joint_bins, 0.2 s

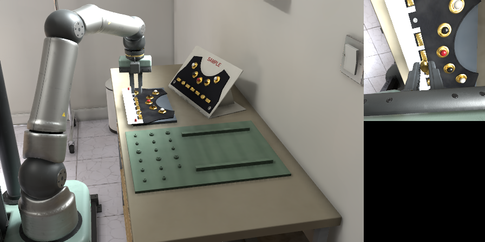R joints -66 25 -11 85 5 72 -28, 326 462 74, 0 -1 -100, 99 -13 0, 15. Torso joints 320. Camera 213 -959 671, 17 87 -45, 98 -19 0

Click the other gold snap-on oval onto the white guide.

127 152 136 93 127 139 122 0 128
